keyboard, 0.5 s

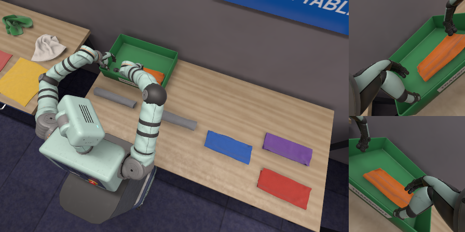R -218 978 616, -12 99 -3, 38 7 92, 54, tips 13 6 105, 18 72 106, 3 73 106. L -377 978 682, 6 99 -10, -38 -6 -92, 54, tips 12 -6 104, 17 -72 105, 4 -72 105. Base. Camera 1122, 0 94 34, 100 0 0

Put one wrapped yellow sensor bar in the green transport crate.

R> a60 f22 s71 k1 j3 L> a52 f22 s74 k2 l1
